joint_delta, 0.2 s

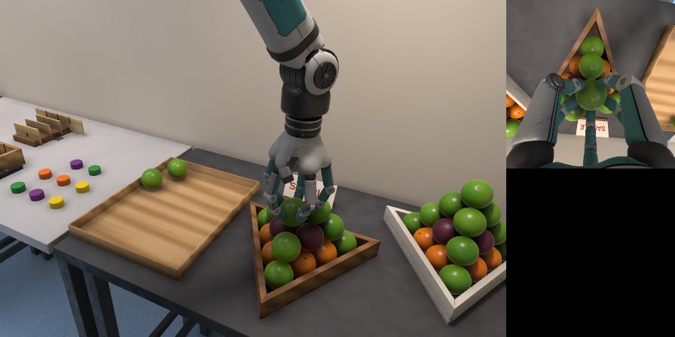R joints 8 50 92 0 37 -76, 630 -83 1005, 0 0 -100, 38 92 0, 44, tips 0 -29 147, 30 -9 147, 18 25 147, -18 25 146, -29 -9 146. Torso joints 892. Base. Camera 194 -467 1404, 57 66 -49, 77 -64 4

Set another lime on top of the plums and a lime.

R500512496500491500485t500506498i492504497m496493497r505494497l508503497 B500500500
